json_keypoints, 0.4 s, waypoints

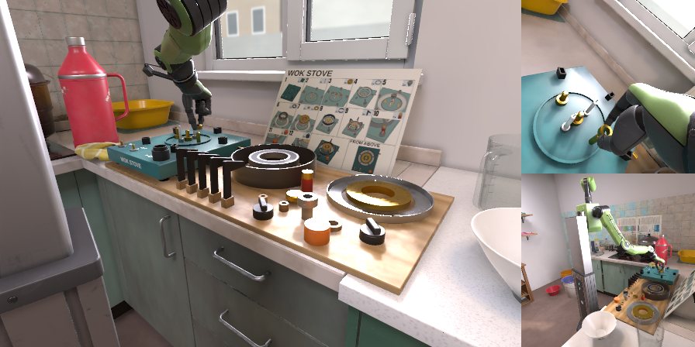R 457 -486 919, 0 -2 -100, 59 -81 2, 9, tips 16 31 124, 16 63 125, 7 45 62, -10 43 56. Base. Camera -392 -122 1097, 77 -53 -35, -58 -82 -2
{"arm": {"points": [456.5, -484.1, 1039.3, 448.2, -475.0, 919.1, 465.0, -498.0, 919.6], "thumb": [16.3, 30.6, 124.0], "index": [15.9, 62.9, 125.4], "middle": [6.8, 45.4, 62.4], "ring": [-10.5, 43.0, 55.7]}, "base": [0.0, 0.0, 0.000]}

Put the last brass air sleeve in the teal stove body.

{"arm": {"points": [455.5, -482.3, 1031.6, 450.7, -475.6, 911.5, 462.5, -491.7, 911.7], "thumb": [17.5, 43.7, 120.1], "index": [17.6, 49.8, 121.4], "middle": [6.8, 45.0, 62.7], "ring": [-10.7, 42.2, 56.4]}, "base": [-0.2, 0.0, 0.000]}
